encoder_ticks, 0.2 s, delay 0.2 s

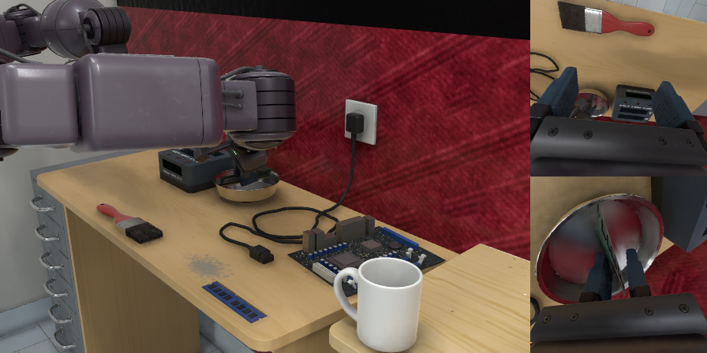R joints 115 35 -89 71 86 -43 74, 827 86 52, 26 44 -86, 10 88 47, 22. L joints 108 73 -60 133 -84 95 -94, 565 149 218, 0 0 -100, 0 100 0, 94. Torso joints 85. Camera 104 -913 488, 58 74 -34, 78 -62 -2
3361,2443,1040,2858,3030,1558,2886,22,3278,2874,1370,3558,1089,3123,976,94,85

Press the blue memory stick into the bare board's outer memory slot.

3383,2449,1018,2866,3024,1495,2894,22,3278,2875,1370,3558,1089,3123,976,94,85
